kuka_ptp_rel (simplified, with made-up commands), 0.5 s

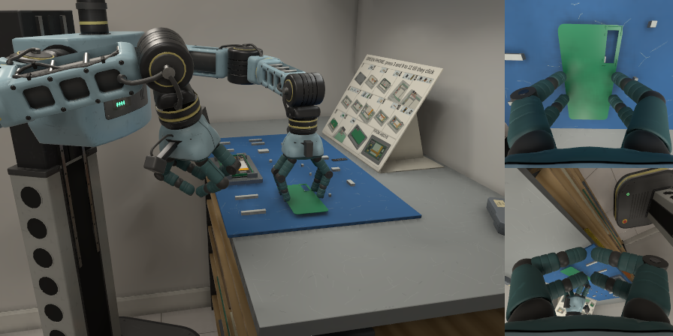R joints 78 84 -66 112 108 -88 -140, 418 -321 139, 7 33 -94, -98 19 0, 4, tips 19 -10 109, 19 10 109, -19 9 109, -19 -10 109. L joints 87 0 -92 58 -92 87 83, 533 -33 33, 0 0 -100, 90 43 0, 59, tips 19 37 131, 19 -37 131, -19 -38 131, -19 37 131. Torso joints 650. Base. Camera 651 -918 401, -23 91 -33, 97 24 -1

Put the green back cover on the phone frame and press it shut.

R: PTP_REL {A1 -0.01, A2 -0.10, A3 -0.01, A4 -0.13, A5 -0.03, A6 -0.03, A7 -0.03}
R: GRIP(3.9)
L: PTP_REL {A1 -0.26, A2 -0.01, A3 -0.16, A4 -0.07, A5 -0.10, A6 -0.26, A7 -0.04}
L: GRIP(49.3)
L: SET_thumb({thumb_x 0.0, thumb_y -4.7, thumb_z -0.2})
L: SET_index({index_x 0.0, index_y 5.5, index_z -0.2})
L: SET_middle({middle_x 0.0, middle_y 5.5, middle_z -0.1})
L: SET_ring({ring_x 0.0, ring_y -5.0, ring_z 0.0})
